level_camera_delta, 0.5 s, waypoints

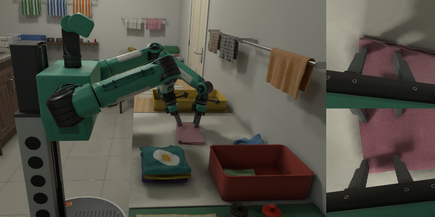R 112 589 1395, 40 92 1, 2 1 -100, 46. L 202 590 1383, -15 99 0, 1 0 -100, 50. Base. Camera 610, 1 34 94, 100 -3 0

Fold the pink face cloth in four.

R501504500501500500493 L498505500501500500493 B500500500
